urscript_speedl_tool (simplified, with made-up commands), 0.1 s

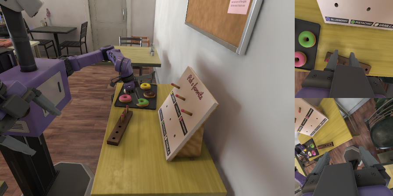R -238 286 320, 38 88 30, -24 40 -88, 94. L -35 492 828, 34 94 0, -4 2 -100, 37. Camera 658, 3 50 87, 100 -5 0

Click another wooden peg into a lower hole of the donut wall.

right: speedl(in_tool([0.000, 0.000, 0.000, 0.00, 0.00, 0.00]), a=5)
right: rq_move(0)
left: speedl(in_tool([-0.163, 0.055, 0.051, -0.06, -0.62, 0.09]), a=5)
left: rq_move(153)
